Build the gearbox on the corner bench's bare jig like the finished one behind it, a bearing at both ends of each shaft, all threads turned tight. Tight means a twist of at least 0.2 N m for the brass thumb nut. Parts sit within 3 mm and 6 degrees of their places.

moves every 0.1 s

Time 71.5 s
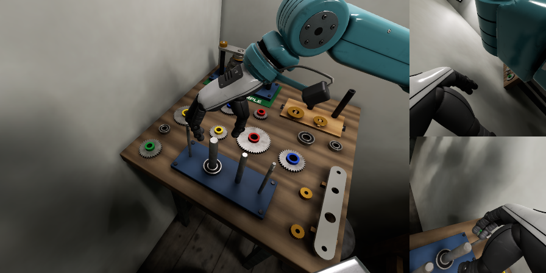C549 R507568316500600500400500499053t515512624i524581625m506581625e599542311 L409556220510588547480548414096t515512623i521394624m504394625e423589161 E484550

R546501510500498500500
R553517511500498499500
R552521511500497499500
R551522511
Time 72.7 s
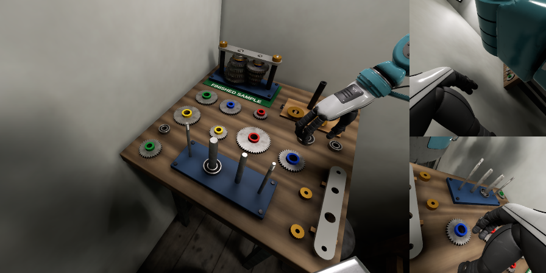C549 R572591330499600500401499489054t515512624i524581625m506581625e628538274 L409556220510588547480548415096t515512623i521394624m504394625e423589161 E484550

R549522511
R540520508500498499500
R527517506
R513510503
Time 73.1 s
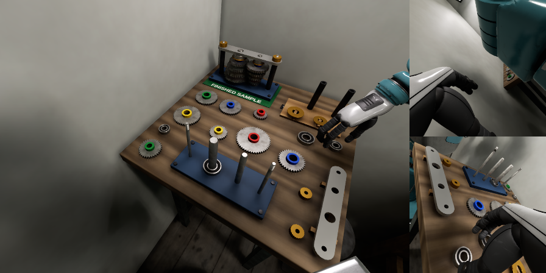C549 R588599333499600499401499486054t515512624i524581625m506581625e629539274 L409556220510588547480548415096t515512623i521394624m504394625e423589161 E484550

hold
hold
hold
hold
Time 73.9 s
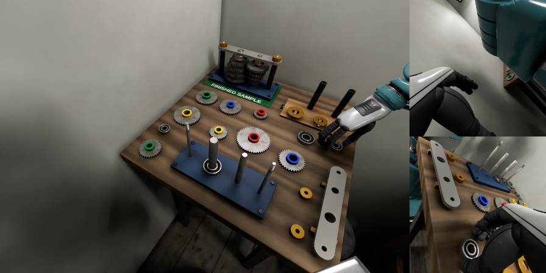C549 R590603334500600500401500486043t515518625i524576625m506576625e628539274 L409556220510588547480548414096t515512623i521394624m504394625e423589161 E484550

R500505500t500504500i500495500m500495500
Rt500504500i500495500
Rt500504500i500495500m500495500
Rt500504500i500495500m500496500
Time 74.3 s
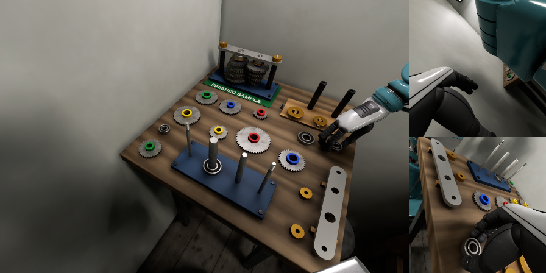C549 R590604334500600499401500486033t515522625i524570625m506571625e628540274 L409556220510588547480548414096t515512623i521394624m504394625e423589161 E484550

Rt500505500i500495500m500496500
Rt500505500i500495500m500496500
Rt500500499i499500500m500496500
Rm500498500
Rt500509498i499495499m500498499
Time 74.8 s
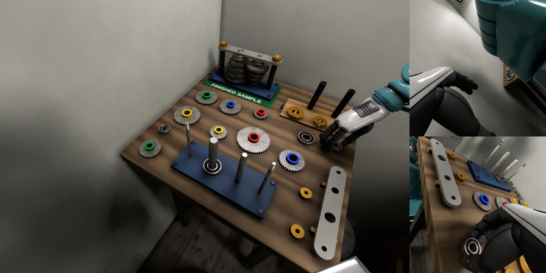C549 R590604334500600500401500486029t515523624i524568626m506567625e628540274 L409556220510588547480548414096t515512623i521394624m504394625e423589161 E484550

Rt501518496i499491498m500496498
R500498500t501513498i500493499m500497499
R497489499t501512498m500496499
R492479497500499500500t501513497i499492498m500494498
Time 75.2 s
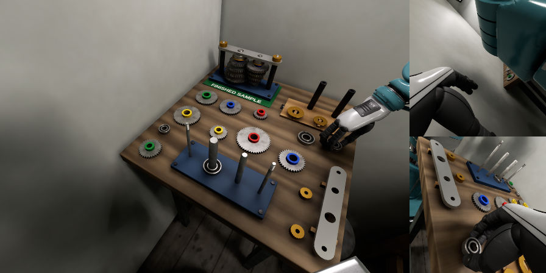C549 R590602333500600500401500486026t515526624i524567626m506567625e628539274 L409556220510588547480548414096t515512623i521394624m504394625e423589161 E484550

R480472492500498500500t501514497i498491498
R468470487500497500500t502515496i498490497m500493497
R459474484500497500500t502517495m500492497
R455479483500497500500t502519495i498489497
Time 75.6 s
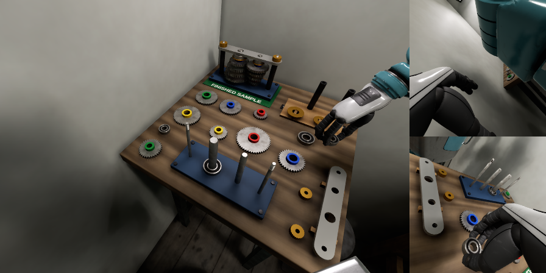C549 R577591329501600500402501482026t515526624i524567626m506567625e629537273 L409556220510588547480548414096t515512623i521394624m504394625e423589161 E484550

R454480483500497501500t502520494m500492497
R455480482500497501500
R455480482500497500500
R454481483500497500500e492504521
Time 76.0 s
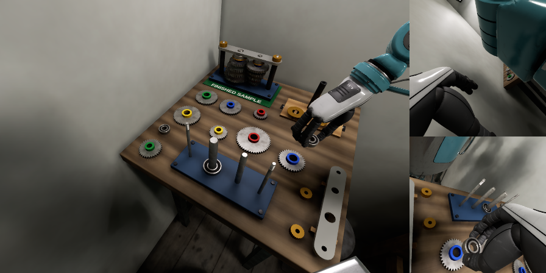C549 R560583322500600500402501478025t515526624i524567626m506567625e627539277 L409556220510588547480548414096t515512623i521394624m504394625e423589161 E484550

R454481483499497501500e488504524
R454480482499497501500
R454481482499497501500
R454481483500497501500
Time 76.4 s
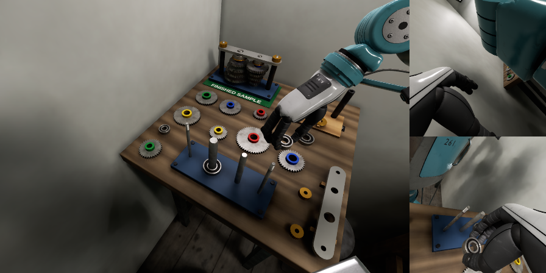C549 R538574314500600500404500474025t515526624i524567626m506567625e620542289 L409557220510588547480548414096t515512623i521394624m504394625e423589162 E484550

R454483482500497500500
R457487483500497500500
R468498487
R480508492500499501500e488502511
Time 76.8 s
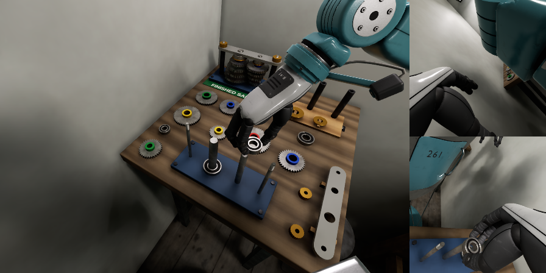C549 R521569307501600500405501470025t515526624i524567626m506567625e609543303 L409557220510588547480548414096t515512623i521394624m504394625e423589162 E484550

R491509496
hold
hold
hold
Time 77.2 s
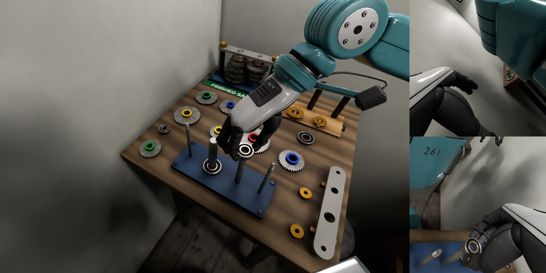C549 R518572306500600500405500469025t515526624i524567626m506567625e607544304 L409557220510588547480548414096t515512623i521394624m504394625e423589162 E484550

R502504501
R502509501
R502514500
R501517500t502519495i498488496
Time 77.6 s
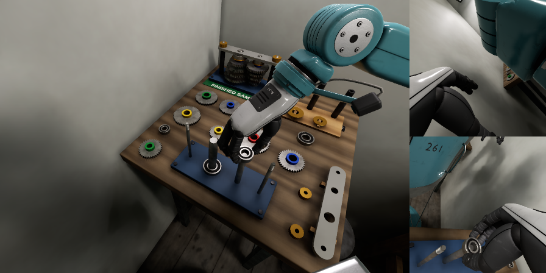C549 R519575306500600500405500469025t516526624i524567626m506567625e608545303 L409557220510588547480548414096t515512623i521394624m504394625e423589162 E484550

R500525500
R500533500
R501536500
R501535500
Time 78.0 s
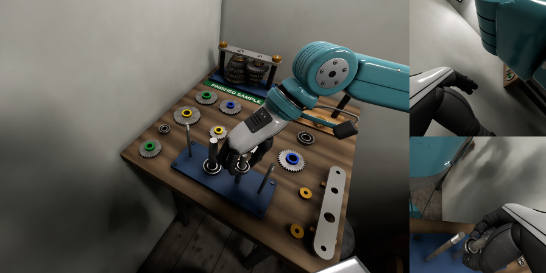C549 R519588306500600500405500469025t516526624i524567625m506567625e610550301 L409557220510588547480548414096t515512623i521394624m504394625e423589162 E484550

R500527500
R500518500
R500508500
hold
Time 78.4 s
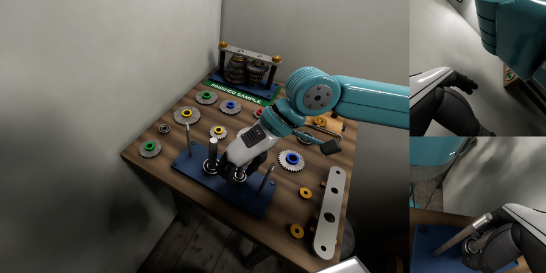C549 R519596306500600500405500469025t516526624i524567625m506567625e610553300 L409557220510588547480548414096t515512623i521394624m504394625e423589162 E484550

hold
Rt501515496i499491498m500494498
Rt500505499i500497499m500498499
R500499500t500499500i500501500m500501500
R500496500t500499500m500501500
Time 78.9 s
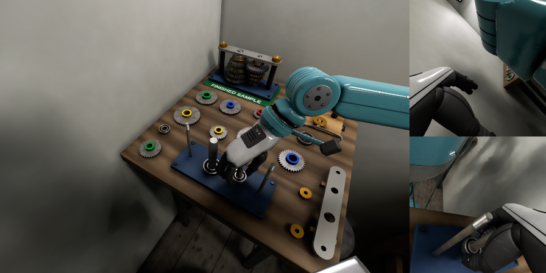C549 R519596306500600500405500469027t516525624i524568626m506567625e610553300 L409557220510588547480548414096t515512623i521394624m504394625e423589162 E484550

R500485500t500498500i499502500m500502500
R500472500500502500500t500498500i500502500m500502500
R500458500500505500500t500495500i500506500m500506500e501481504
R501448501500507501500t500495500i500506500
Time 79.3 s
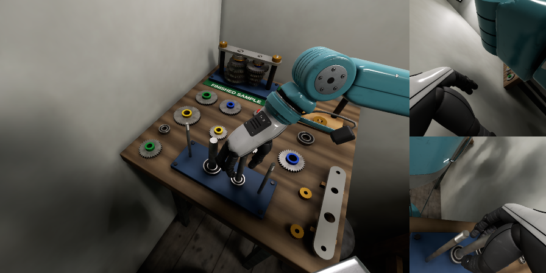C549 R519588306500600500404500471032t515523624i524570626m506570625e610549301 L409557220510588547480548414096t515512623i521394624m504394625e423589162 E484550

R505445505499508501500
R510450510499508500500
R522466522499508500500
R533483533500508501500
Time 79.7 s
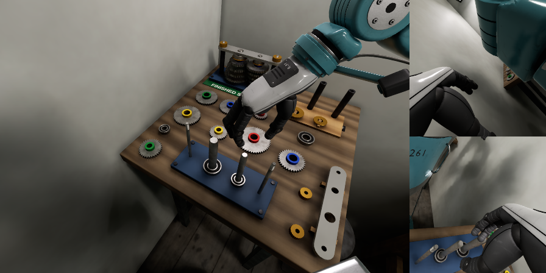C549 R524565311499600500401499484041t515519624i524576626m506575625e612541300 L409557220510588547480548414096t515512623i521394624m504394625e423589161 E484550

R540495539500508501500
R541500541500508500500
R540502541500508500500
R540503541500508500500
